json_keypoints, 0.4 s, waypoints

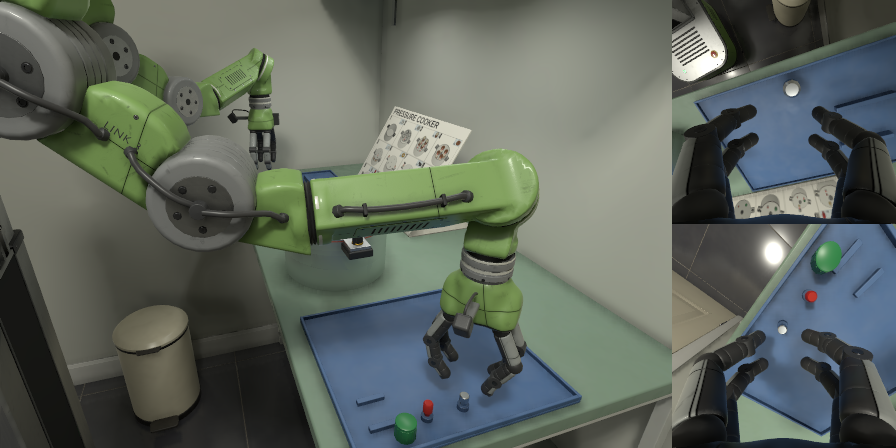R 484 -332 62, 0 0 -100, -55 84 0, 39, tips 18 -28 147, 18 27 147, -18 28 146, -18 -28 146. L 451 489 149, 0 0 -100, 44 90 0, 61, tips 19 38 146, 18 -39 147, -18 -39 146, -18 39 146. Base. Camera 141 -639 465, 39 83 -41, 90 -43 -1
{"right": {"points": [483.6, -331.5, 182.2, 500.1, -356.3, 62.2, 467.6, -306.8, 62.1], "thumb": [18.1, -27.8, 147.0], "index": [18.4, 27.5, 146.8], "middle": [-18.4, 27.7, 146.4], "ring": [-18.4, -27.5, 146.4]}, "left": {"points": [451.0, 489.2, 269.3, 469.0, 525.7, 149.4, 433.0, 453.0, 149.3], "thumb": [18.8, 38.4, 146.5], "index": [18.4, -38.7, 146.8], "middle": [-18.4, -38.8, 146.3], "ring": [-18.4, 38.8, 146.4]}, "base": [0.0, 0.0, 0.000]}

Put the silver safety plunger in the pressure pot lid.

{"right": {"points": [485.9, -331.5, 168.1, 498.3, -350.0, 48.1, 473.7, -313.2, 48.1], "thumb": [18.1, -18.4, 147.0], "index": [18.4, 20.3, 146.8], "middle": [-18.4, 21.0, 146.4], "ring": [-18.4, -22.5, 146.4]}, "left": {"points": [450.9, 489.0, 269.4, 468.8, 525.4, 149.3, 432.8, 452.6, 149.4], "thumb": [18.8, 38.6, 146.5], "index": [18.4, -38.6, 146.8], "middle": [-18.4, -39.1, 146.3], "ring": [-18.4, 39.4, 146.3]}, "base": [0.0, 0.1, 0.000]}
